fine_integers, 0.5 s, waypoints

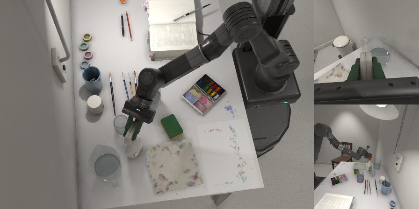R 330 -656 212, 71 -45 -54, -54 -84 0, 24. Camera 758 -598 1470, -39 4 -92, 13 99 -1
33011,-65607,21223,24435,-7110,13313,2390

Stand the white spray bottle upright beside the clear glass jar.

33002,-65507,20353,24441,-7131,13306,6390
